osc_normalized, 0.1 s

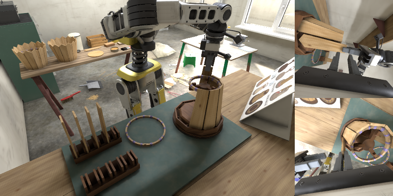R 422 -34 239, -1 2 -100, 39 -92 -2, 5. L 393 37 233, 40 -92 0, 0 0 100, 26. Base. Camera 702 -682 568, -57 57 -59, 72 70 -1

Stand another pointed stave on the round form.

[0.000, -0.005, -0.033, 0.000, 0.000, 0.000, 1.00, 0.000, 0.000, 0.000, 0.000, 0.000, 0.000, 0.53, 0.000, 0.000, 0.000]
